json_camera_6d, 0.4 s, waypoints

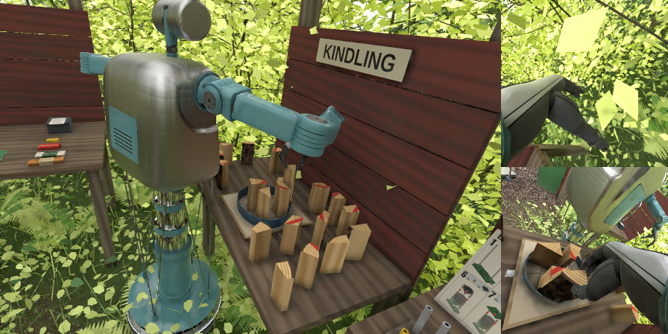R 159 -4 1046, -7 89 45, -97 -17 19, 33, tips 15 23 124, 21 71 126, 4 70 125. L -464 -351 1580, -9 88 46, -21 43 -88, 96, tips 15 12 123, 21 -106 124, 4 -106 125. Base. Camera 1487, 8 -88 -46
{"right": {"position": [0.159, -0.004, 1.046], "rotation": [-0.247, 0.420, -0.874, -0.966, -0.175, 0.189], "gripper": 0.033, "thumb": [0.015, 0.023, 0.124], "index": [0.021, 0.071, 0.126], "middle": [0.004, 0.070, 0.125]}, "left": {"position": [-0.464, -0.351, 1.580], "rotation": [0.974, 0.172, -0.150, -0.211, 0.433, -0.876], "gripper": 0.096, "thumb": [0.015, 0.012, 0.123], "index": [0.021, -0.106, 0.124], "middle": [0.004, -0.106, 0.125]}, "base": [0.000, 0.000, 0.000]}

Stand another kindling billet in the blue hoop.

{"right": {"position": [0.153, 0.045, 1.073], "rotation": [-0.247, 0.421, -0.873, -0.966, -0.172, 0.190], "gripper": 0.018, "thumb": [0.017, 0.041, 0.120], "index": [0.021, 0.058, 0.122], "middle": [0.004, 0.065, 0.124]}, "left": {"position": [-0.464, -0.351, 1.580], "rotation": [0.974, 0.172, -0.150, -0.211, 0.433, -0.876], "gripper": 0.096, "thumb": [0.015, 0.012, 0.123], "index": [0.021, -0.106, 0.124], "middle": [0.004, -0.106, 0.125]}, "base": [0.000, 0.000, 0.000]}
